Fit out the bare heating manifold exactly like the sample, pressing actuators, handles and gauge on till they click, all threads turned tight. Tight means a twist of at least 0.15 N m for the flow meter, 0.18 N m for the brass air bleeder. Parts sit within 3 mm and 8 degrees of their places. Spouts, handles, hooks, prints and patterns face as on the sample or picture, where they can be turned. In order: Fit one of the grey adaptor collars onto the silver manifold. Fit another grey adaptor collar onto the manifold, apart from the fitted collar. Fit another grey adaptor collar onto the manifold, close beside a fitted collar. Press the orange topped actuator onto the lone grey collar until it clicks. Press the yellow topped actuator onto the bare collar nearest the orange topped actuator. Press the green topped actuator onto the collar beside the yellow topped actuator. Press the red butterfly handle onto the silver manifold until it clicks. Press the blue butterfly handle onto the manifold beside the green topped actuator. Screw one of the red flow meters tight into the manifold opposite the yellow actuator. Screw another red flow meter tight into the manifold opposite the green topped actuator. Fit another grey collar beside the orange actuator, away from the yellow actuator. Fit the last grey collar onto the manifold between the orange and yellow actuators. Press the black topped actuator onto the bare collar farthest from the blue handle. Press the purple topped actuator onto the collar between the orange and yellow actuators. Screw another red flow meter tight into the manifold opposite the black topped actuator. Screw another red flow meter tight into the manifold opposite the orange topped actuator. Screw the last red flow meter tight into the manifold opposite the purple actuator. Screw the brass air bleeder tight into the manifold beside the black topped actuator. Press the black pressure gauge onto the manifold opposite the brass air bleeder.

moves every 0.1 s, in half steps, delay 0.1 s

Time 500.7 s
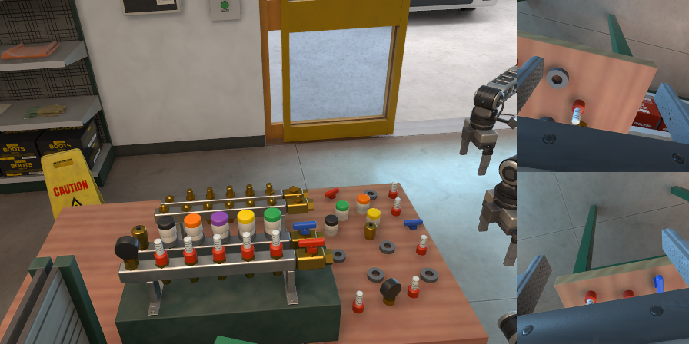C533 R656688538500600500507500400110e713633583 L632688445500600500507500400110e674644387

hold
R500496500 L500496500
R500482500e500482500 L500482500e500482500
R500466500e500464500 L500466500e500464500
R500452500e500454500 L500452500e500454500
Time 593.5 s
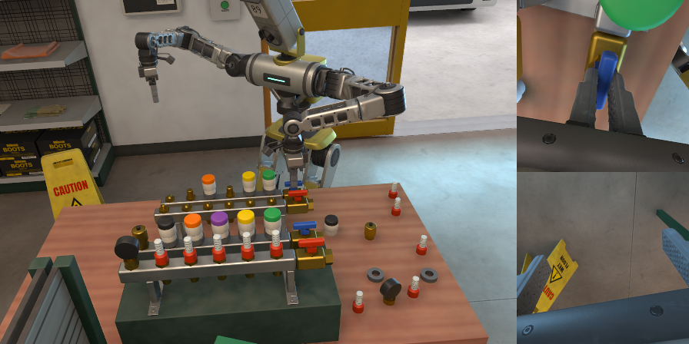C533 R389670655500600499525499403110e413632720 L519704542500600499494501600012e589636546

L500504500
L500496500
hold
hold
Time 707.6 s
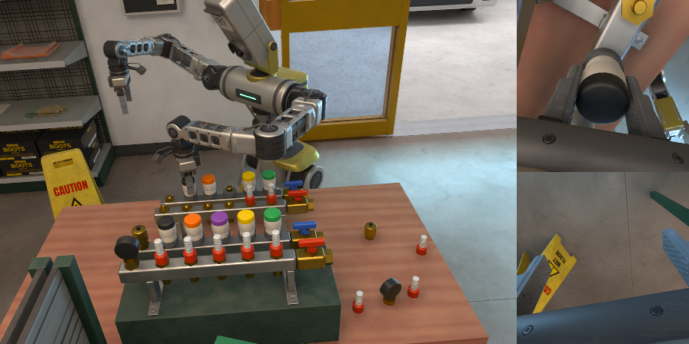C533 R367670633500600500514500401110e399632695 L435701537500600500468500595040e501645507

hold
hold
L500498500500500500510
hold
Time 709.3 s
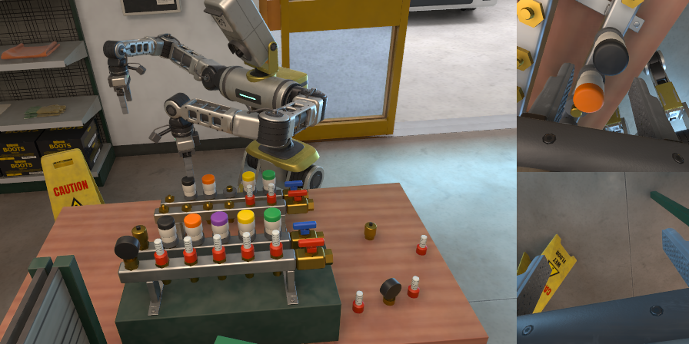C533 R367670633500600500514500401110e399632695 L441680534501600500476500597055e507634506

L588476447502524496500
L594490443499526494500
L598496440499528494500
L598502440499530494500
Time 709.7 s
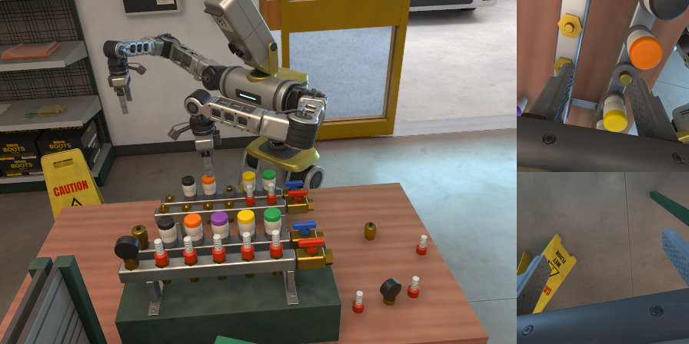C533 R367669633500600500514500401110e399632695 L461677522504600500495500600055e526635501

L598504442499530494500e600504492
L596504442499528494500e599494503
L596502440499528494500e598502509
L596504440499530494500e592516513
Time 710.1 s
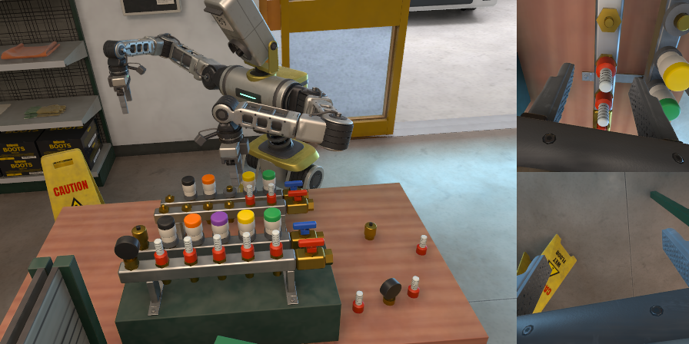C533 R367670633500600500514500401110e399632695 L482677510508600498517501599055e548636501

L596504440499530494500e589520518
L594512443499530494500
L592522443497530494500
L586540446497528494500
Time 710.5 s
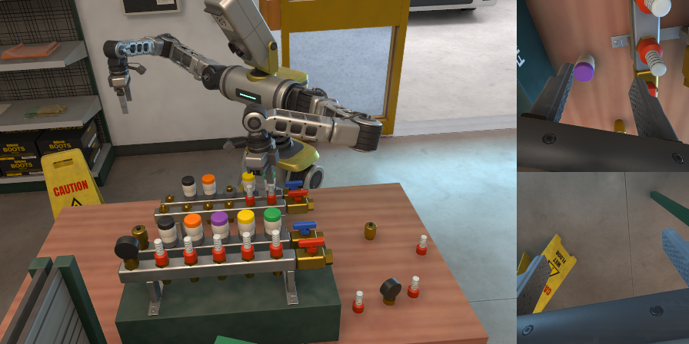C533 R367669633500600500514500401110e399632695 L503680497510599495539500592055e567642506

L579556451497528494500
L566576458497528494500
L549590468498526496500
L532592480498524496500
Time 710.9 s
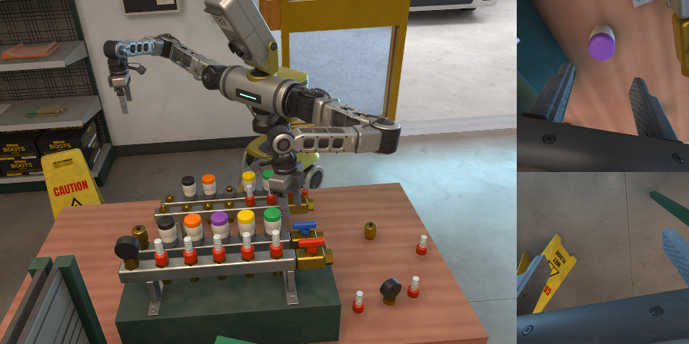C533 R367669633500600500514500401110e399632695 L517696488513599492556500583055e580648513

L517584488498520496500
L507564495498514498500
L502542498498508500500
L500520500498504500500
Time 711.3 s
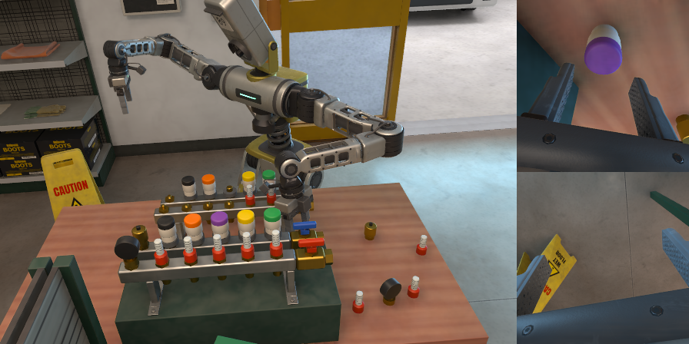C533 R367669633500600500514500401110e399632695 L520710487513598489565500576055e581650514

L500506500
hold
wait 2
L500516500
L498534498
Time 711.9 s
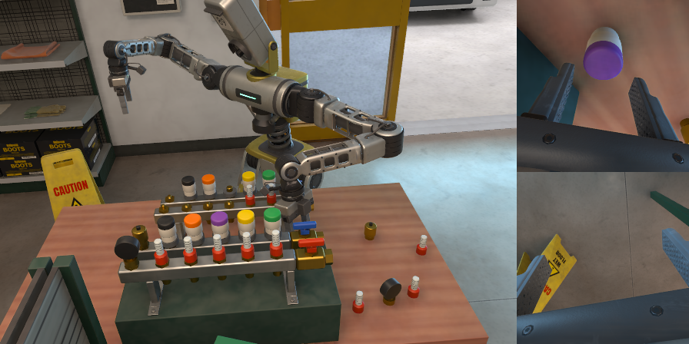C533 R367669633500600500514500401110e399632695 L520711487513598488566500575055e581650514

L498548498
L498552500
L500544500
L500532500
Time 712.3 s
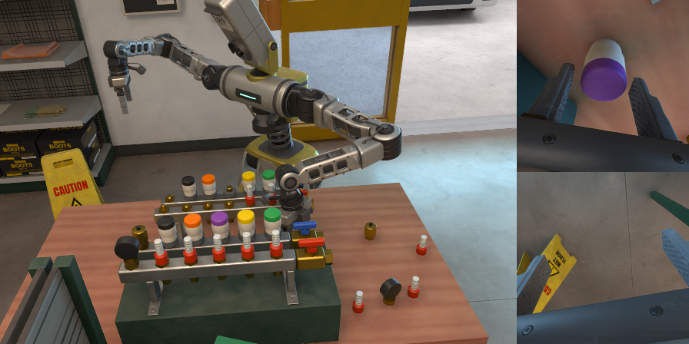C533 R367669633500600500514500401110e399632695 L520721487513598488566500575055e580652513

L500520500
L500510500500500500460
L500504500500500500460
L500502500500500500460
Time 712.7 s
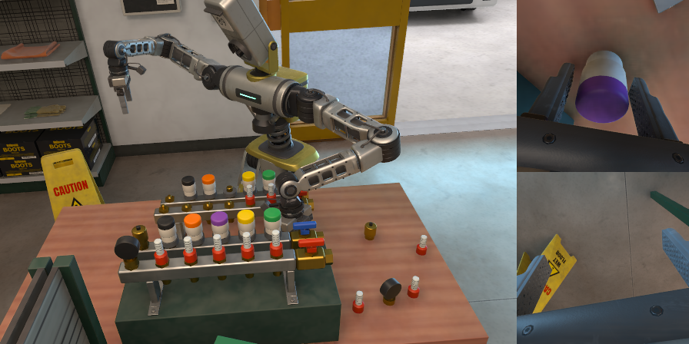C533 R367669633500600500514500401110e399632695 L520725486513598488566500576040e579652513

L500502500500500500490
L500502500500500500490
L500502500500500500490
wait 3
L500482500
L498458502
L495428505
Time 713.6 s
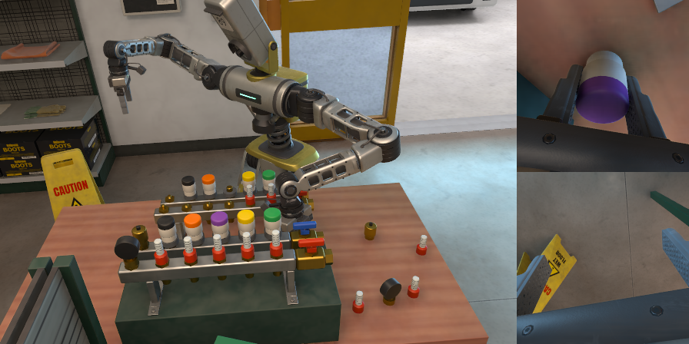C533 R367669633500600500514500401110e399632695 L519721487513598488566500575040e580652513

L493406507
L486396516
L478396523
L469402530502502500500e474478485
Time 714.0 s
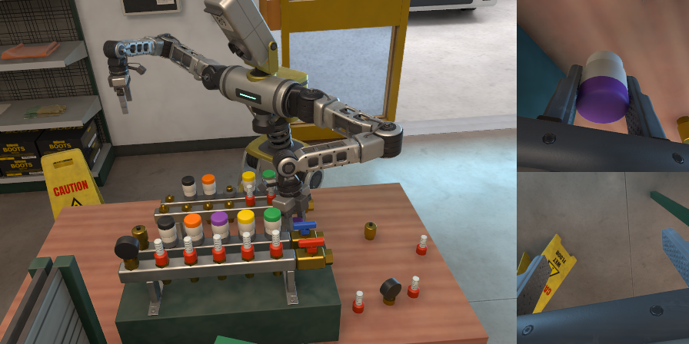C533 R367669633500600500514500401110e399632695 L517702489513598488566501576040e579649513

L462408539e463474478
L453418550e451470474
L444428557
L437442564
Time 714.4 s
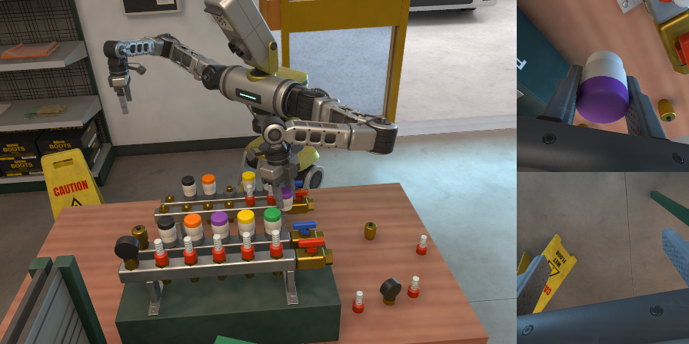C533 R367669633500600500514500401110e399632695 L506681500513598488566500575040e570643507

L432454570500500500500e420460473
L428464573e420438483
L426470575e419426493
L426476575e416430502
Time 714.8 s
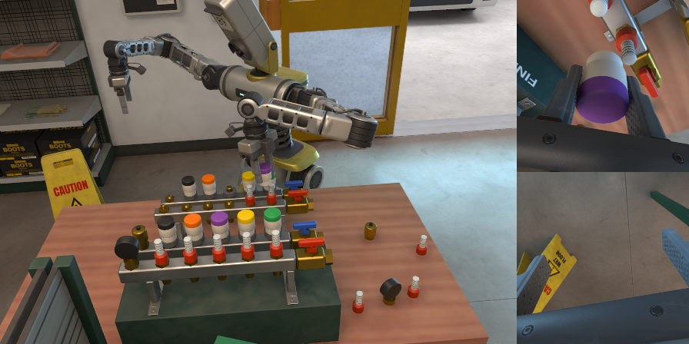C533 R367669633500600500514500401110e399632695 L493674513514598488566500575040e552631503

L426486575e408446505
L428506575e404466505
L430526573e404482507
L440554559
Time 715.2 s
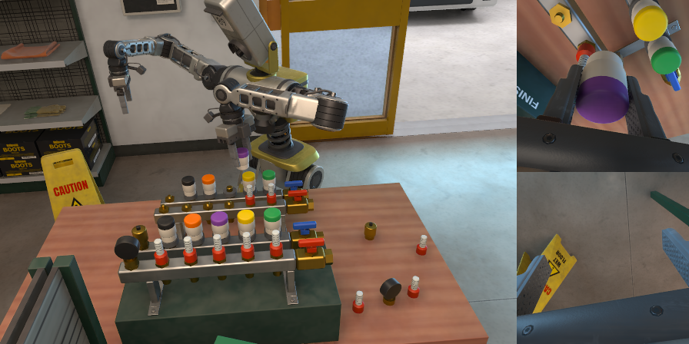C533 R367669633500600500514500401110e399632695 L477672529514598488566500575040e532622504

L455576546
L471588530
L484584516
L495562507
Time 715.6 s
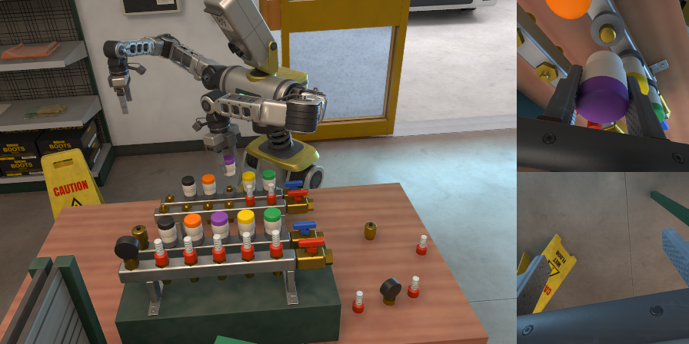C533 R367669633500600500514500401110e399632695 L468689538514598488566500575040e519628504

L498540502
L500518500
hold
hold
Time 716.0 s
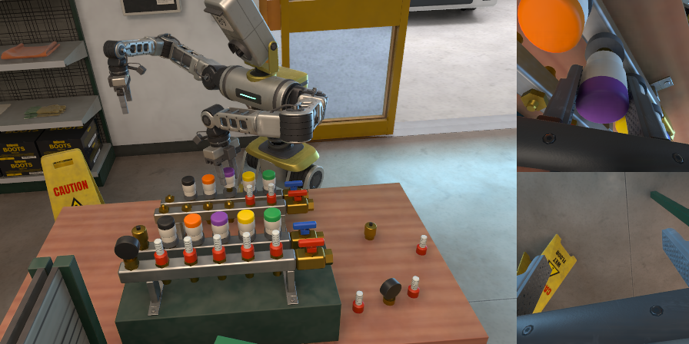C533 R367669633500600500514500401110e399632695 L468696538513598488566500575040e519631503

L500500500
hold
L500502500
L500504500
L500508500
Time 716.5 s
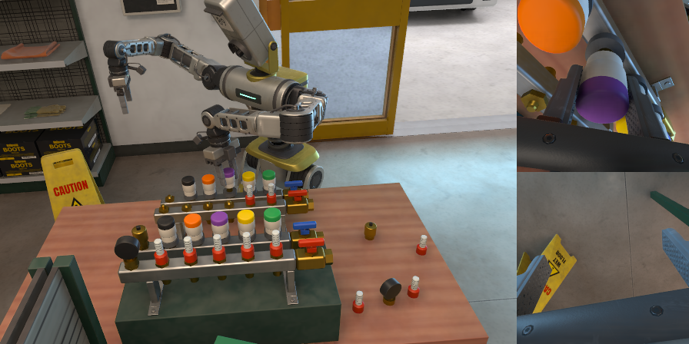C533 R367669633500600500514500401110e399632695 L468697538513598488566500575040e518631503

L500510500
L500512500
L500512500
L500512500
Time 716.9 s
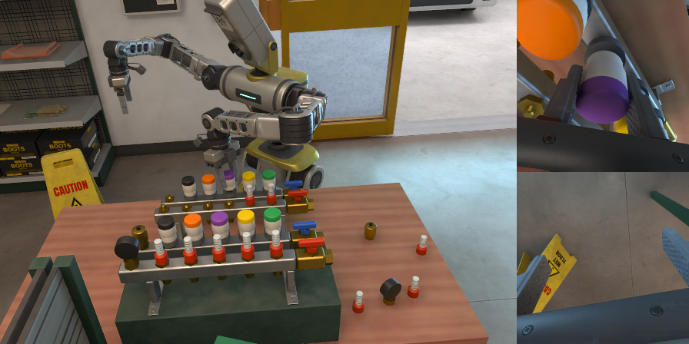C533 R367669633500600500514500401110e399632695 L468699538513598488566500575040e518633503

L500512500
L500510500
hold
hold
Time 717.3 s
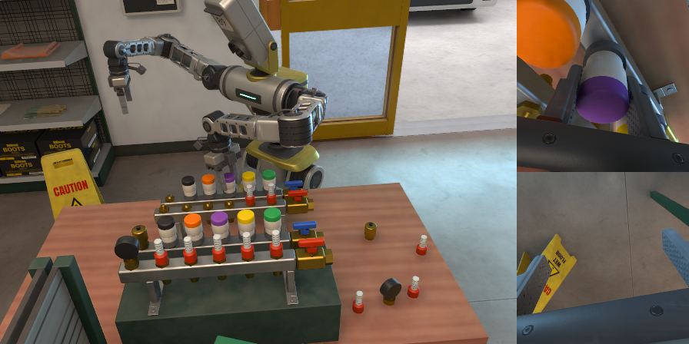C533 R367669633500600500514500401110e399632695 L468701538513598488566500575040e518634503

L500508500e496496502
L502514498
L502522498
L502528498
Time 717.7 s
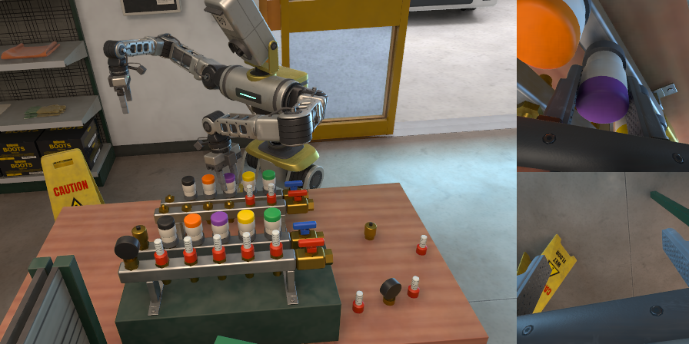C533 R367669633500600500514500401110e398632695 L468701538513598488566500575040e518633503

L502532498500500500500
L502536498
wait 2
L502524498
L502512498
L500504500
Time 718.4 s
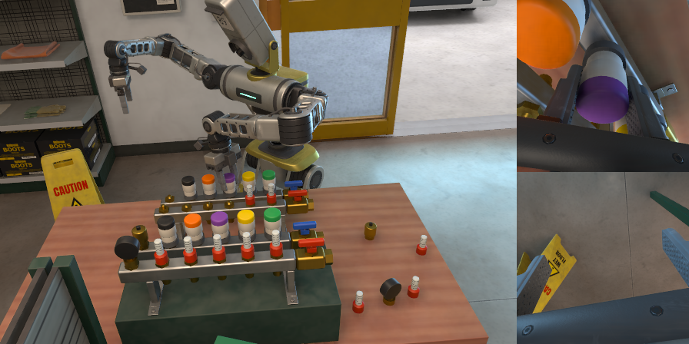C533 R367670633500600500514500401110e398632695 L468701538513598488566500575040e518633503

L500496500
hold
L500494500
hold
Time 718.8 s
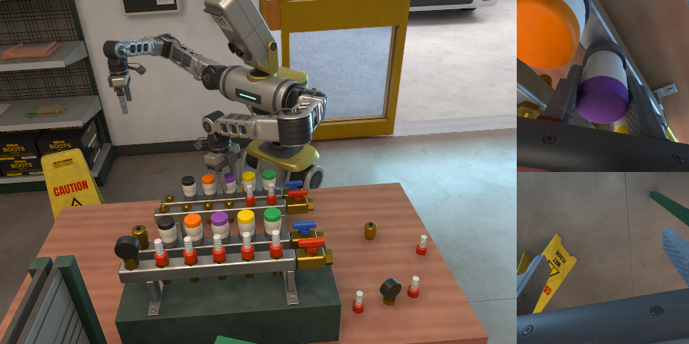C533 R367669633500600500514500401110e399632695 L468701538513598488566500575040e518633503

hold
L500498500500500500510
hold
L500500500
hold
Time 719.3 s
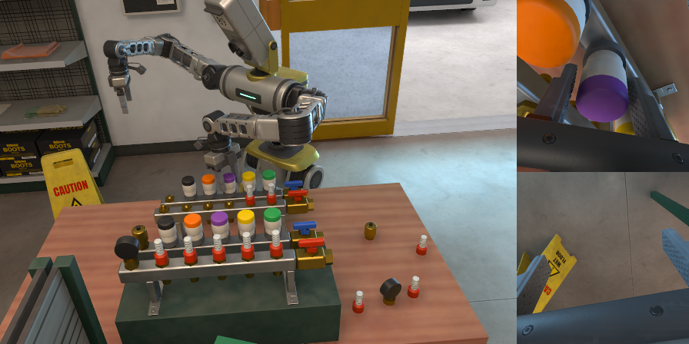C533 R367669633500600500514500401110e399632695 L468701538513598488566500575050e518633503

hold
hold
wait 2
L500482500
L500458500
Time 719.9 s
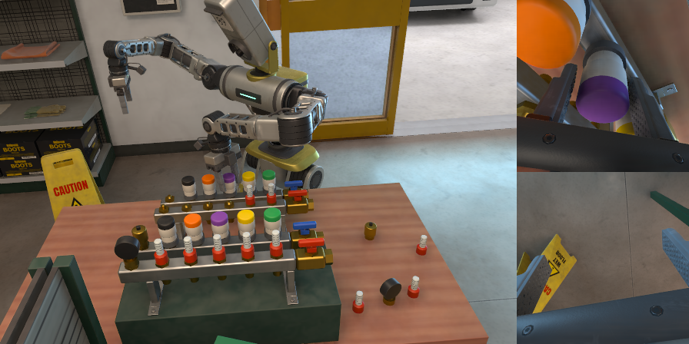C533 R367669633500600500514500401110e399632695 L468700538513598488566500575050e518632503

L500432500
L504418498500496500500
L516424480500490500500
L532442460502482500500
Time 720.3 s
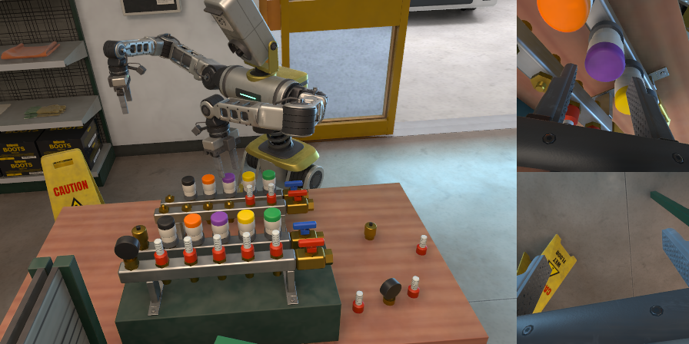C533 R367670633500600500514500401110e399632695 L469684537513598488564500577050e523626504

L554466443502476502500e586494492
L573484435502474502500
L586498440502474502500
L592506447500472502500
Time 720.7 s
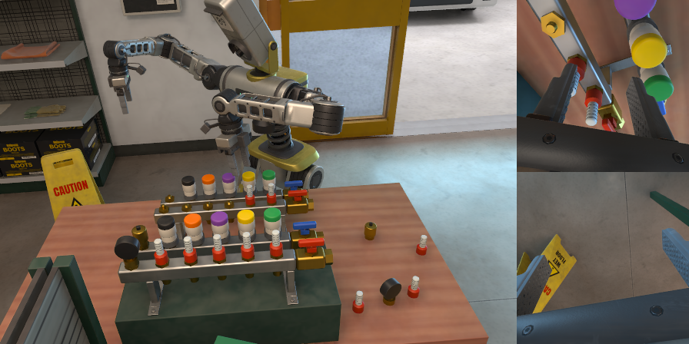C533 R367669633500600500514500401110e399632695 L484679524513599493548500588050e544628502

L598512456500470502500
L600514462500470502500
L601514468500468502500
L601516472500468502500
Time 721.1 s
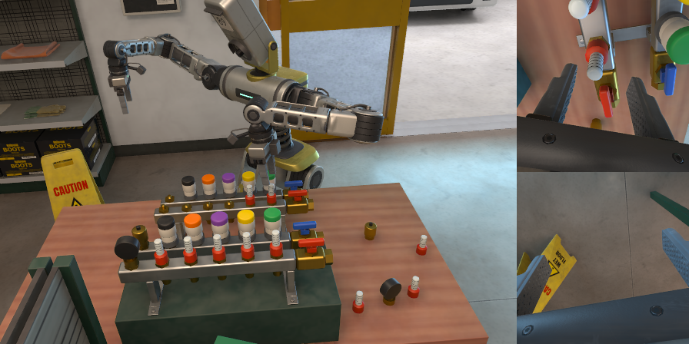C533 R367669633500600500514500401110e399632695 L506682516512599497527500596050e570637508

L602516476500468502500
L604514476500468502500
L604514476500468504500
L604516476500468504500
